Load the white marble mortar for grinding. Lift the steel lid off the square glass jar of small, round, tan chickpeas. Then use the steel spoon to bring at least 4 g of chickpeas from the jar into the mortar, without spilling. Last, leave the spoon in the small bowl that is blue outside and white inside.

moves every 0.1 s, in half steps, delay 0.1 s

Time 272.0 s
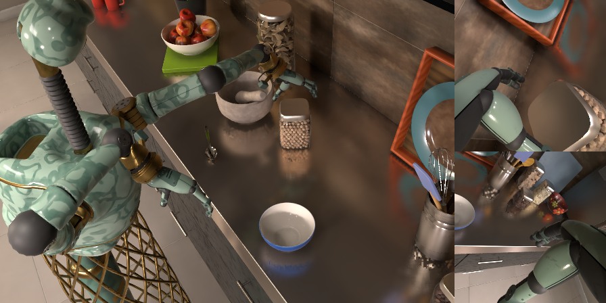C543 R458684405500600500597500475081t513490603i518589604m503590605e405644362 L525729544500600509400500497081t513523596i518398596m503398598e467675501

hold
hold
L491498495
L489498496
hold
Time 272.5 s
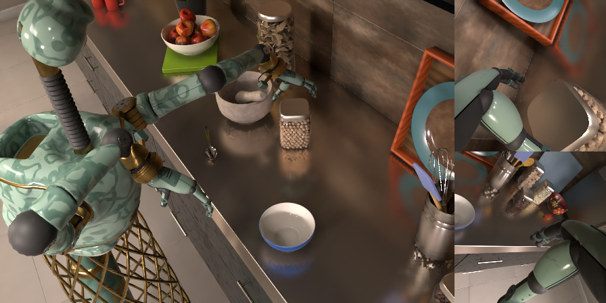C543 R458684405500600500597500475081t513490603i518589604m503590605e405644362 L525729544500600509400500497081t513523596i518398596m503398598e467675501

hold
hold
L499514497500506500500t500499500i500501500
L502528497500510500500
L501538498500508500500
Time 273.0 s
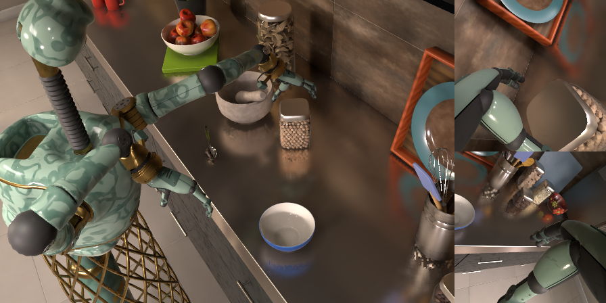C543 R458684405500600500597500475081t513490603i518589604m503590605e405644362 L525730544500600509400500499081t513523596i518399596m503398598e467675502

L498542499
L497534498500502500500
L495524497t500501500
L493512496
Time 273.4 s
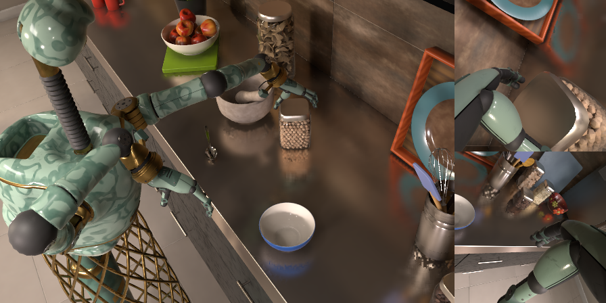C543 R458684405500600500597500475081t513490603i518589604m503590605e405644362 L526739544500600509400499503081t513521596i518399596m503398598e467681504

hold
hold
hold
Lt500498502i500501502m500504503
